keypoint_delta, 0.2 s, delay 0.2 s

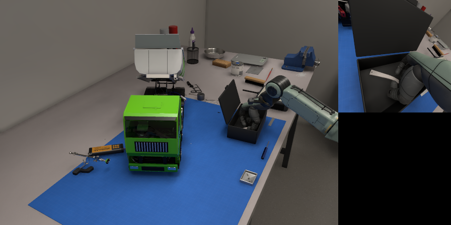R 321 713 1096, -9 99 -13, -26 11 96, 11, tips 22 35 129, 23 79 130, 8 52 86, -13 49 75. Camera 720, -1 49 87, 100 2 0

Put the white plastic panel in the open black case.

R500498500500501500500501500t500501500i499501501m500501503r500499505
